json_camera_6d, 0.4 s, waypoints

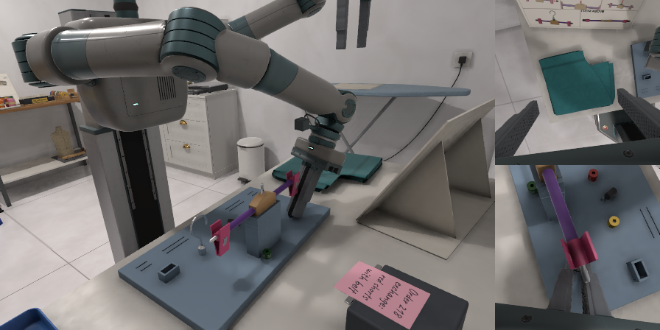R 114 107 713, -33 93 16, -44 -30 85, 13. L 288 -334 824, 5 93 36, -65 31 -70, 128. Camera 396, -5 -93 -36
{"right": {"position": [0.114, 0.107, 0.713], "rotation": [-0.836, -0.210, -0.507, -0.438, -0.303, 0.847], "gripper": 0.013}, "left": {"position": [0.288, -0.334, 0.824], "rotation": [0.760, 0.198, -0.620, -0.648, 0.307, -0.697], "gripper": 0.128}}

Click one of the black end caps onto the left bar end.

{"right": {"position": [0.134, 0.077, 0.718], "rotation": [-0.817, -0.200, -0.541, -0.477, -0.294, 0.828], "gripper": 0.000}, "left": {"position": [0.288, -0.334, 0.824], "rotation": [0.759, 0.197, -0.620, -0.648, 0.308, -0.696], "gripper": 0.128}}
